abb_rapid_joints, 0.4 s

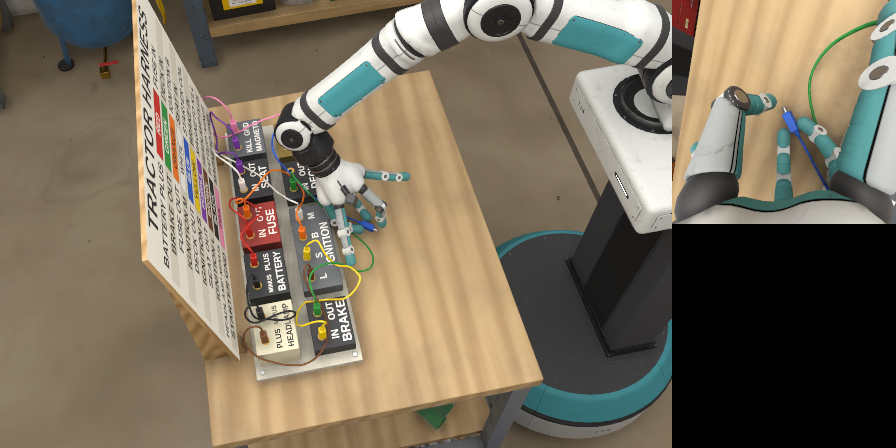R joints 8 58 76 19 78 23, 583 9 25, -44 38 -81, 62 -52 -58, 38, tips 0 -28 147, 113 -37 129, 16 21 147, -16 21 146, -111 -36 131. Torso joints 745. Base. Camera 731 747 1171, -6 -55 -84, -98 18 -5
MoveAbsJ [7.8,58.4,75.5,18.7,77.7,23.0], vmax, fine, tool0;
g_MoveTo 37.9;
Set_thumb [0.0,-28.1,146.6];
Set_index [113.1,-36.9,128.5];
Set_middle [15.6,20.6,146.5];
Set_ring [-16.3,21.4,146.3];
Set_little [-110.8,-35.7,131.2];
Set_torso [745.2];
Set_base [0.0,0.0,0.0];

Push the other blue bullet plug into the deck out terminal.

MoveAbsJ [7.7,59.2,74.8,18.7,77.8,23.2], vmax, fine, tool0;
g_MoveTo 31.5;
Set_thumb [0.0,-23.1,146.6];
Set_index [113.0,-36.9,128.6];
Set_middle [12.3,17.2,146.1];
Set_ring [-13.2,18.0,146.1];
Set_little [-112.8,-36.7,129.2];
